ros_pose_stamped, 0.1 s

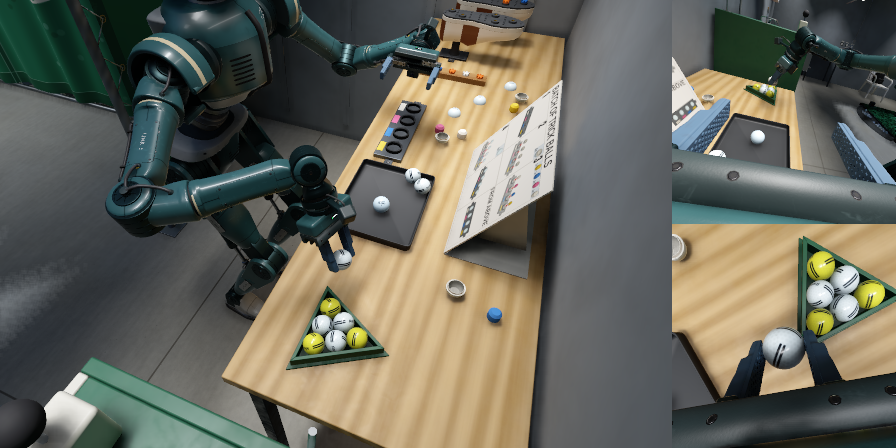R 505 -369 123, 37 -15 -92, -29 -96 4, 41. L 480 130 249, 0 -100 -7, -100 -1 3, 110. Base. Camera 690 -840 794, -25 61 -75, 92 38 0
right_pose: {position: {x: 0.5053, y: -0.3690, z: 0.1233}, orientation: {x: 0.969, y: -0.140, z: 0.198, w: 0.050}}
right_gripper: {position: 0.0412}
left_pose: {position: {x: 0.4801, y: 0.1304, z: 0.2495}, orientation: {x: 0.526, y: -0.508, z: 0.476, w: 0.488}}
left_gripper: {position: 0.1100}
base: {forward: 0.0000, left: 0.0000, turn_left: 0.000}

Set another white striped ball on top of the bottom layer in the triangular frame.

right_pose: {position: {x: 0.5131, y: -0.4195, z: 0.1192}, orientation: {x: 0.967, y: -0.133, z: 0.207, w: 0.063}}
right_gripper: {position: 0.0372}
left_pose: {position: {x: 0.4801, y: 0.1305, z: 0.2494}, orientation: {x: 0.526, y: -0.508, z: 0.476, w: 0.488}}
base: {forward: 0.0000, left: 0.0002, turn_left: 0.000}
